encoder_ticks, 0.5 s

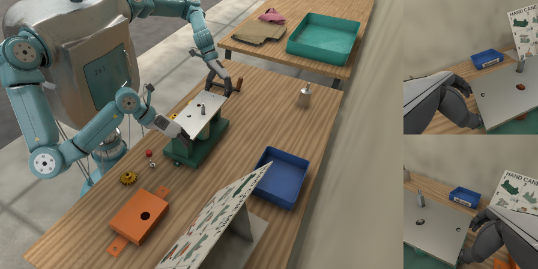R joints 36 27 -43 125 22 -86 70, 459 -62 128, 1 41 -91, 100 -8 -3, 54, tips 13 13 124, 20 81 125, 4 81 125. L joints 52 70 -61 126 47 -51 74, 460 222 129, 0 -42 -91, -100 -7 3, 53, tips 13 -13 125, 20 -82 125, 5 -81 125. Torso joints 309. Base. Camera 851 -625 797, -34 64 -69, 88 48 1
2463,2352,1557,3471,2304,1066,2842,54,13,13,124,20,81,125,4,81,125,2640,2842,1354,3481,2585,1471,2890,53,13,-13,125,20,-82,125,5,-81,125,309,0,0,2048

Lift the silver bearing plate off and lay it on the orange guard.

2567,2324,1593,3514,2392,937,2863,55,21,12,124,23,82,125,4,81,125,2733,2854,1407,3525,2712,1376,2867,54,19,-13,124,23,-81,125,5,-81,125,308,0,0,2048
